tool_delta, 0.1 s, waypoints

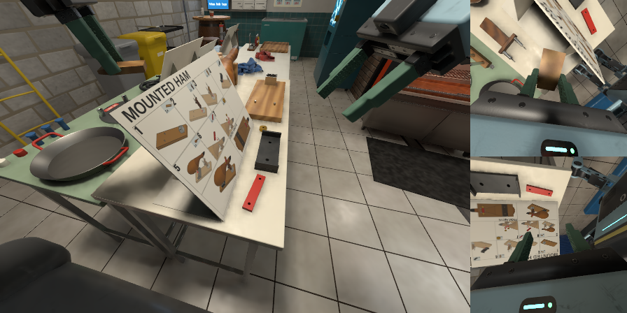R 155 106 229, -57 82 -7, 9 -1 -100, 66. L -220 80 323, 24 97 8, 30 0 -95, 39. Base. Head 14 45. Camera 375, 0 70 71, 100 0 0

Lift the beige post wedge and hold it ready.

R486484507501500499500 L558547497498501507490 B500500500 E502501
